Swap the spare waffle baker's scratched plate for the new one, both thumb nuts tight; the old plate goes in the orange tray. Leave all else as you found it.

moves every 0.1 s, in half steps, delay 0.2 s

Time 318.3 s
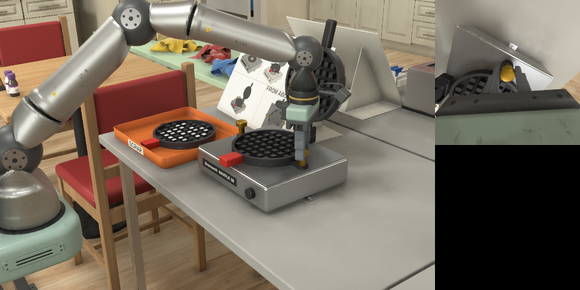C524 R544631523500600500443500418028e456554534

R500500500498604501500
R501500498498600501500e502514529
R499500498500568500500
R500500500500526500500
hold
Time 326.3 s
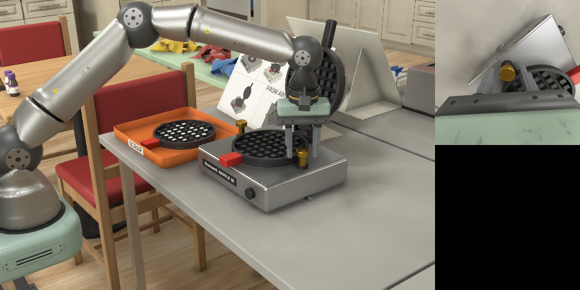C524 R544630523500600500400500504046e456556540

R485452498501488496500
R470450498502478491505
R451448497500462485500
R434450496496450480505
R424450495493442477500
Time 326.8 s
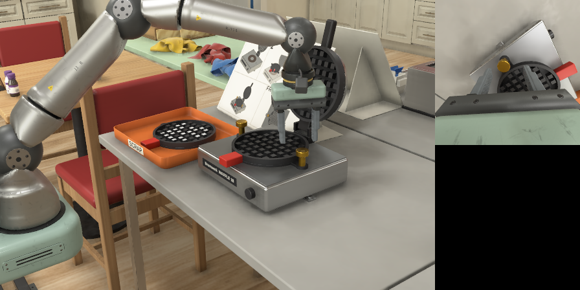C524 R538617522507600501401507486060e445545538

R419454494491438476504
R415454495488438474500
R417454495485440475500
R426458496483448478500
R439466497484456482500
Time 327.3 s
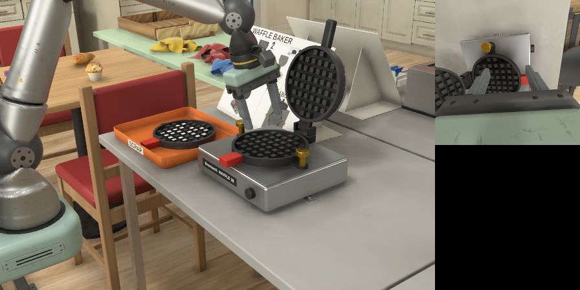C524 R518605521528596502425523438069e411524525

R455474496490468486500
R472484498493480492500
hold
R498498501498498501500
hold
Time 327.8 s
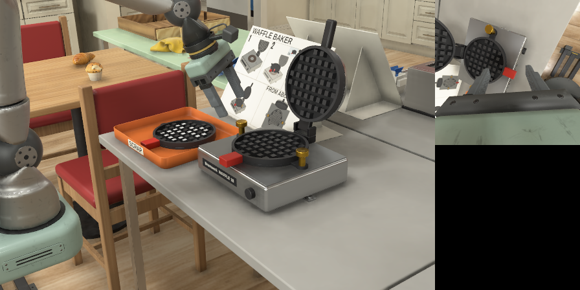C524 R505598521541591503452524415069e394520511

hold
hold
hold
hold
hold
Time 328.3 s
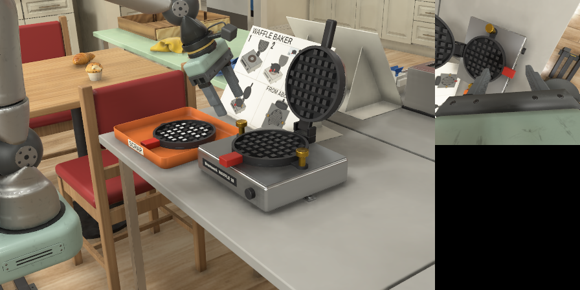C524 R505598521541591502452523415069e394520512

hold
hold
hold
hold
hold
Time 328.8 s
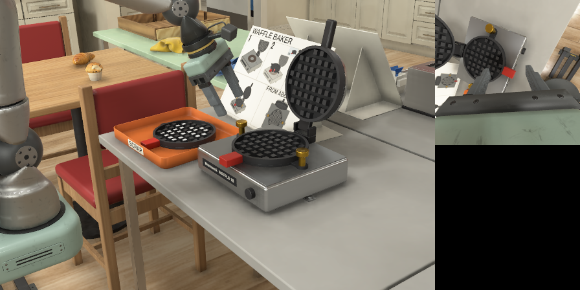C524 R505598521541591502452523415069e394520512

done
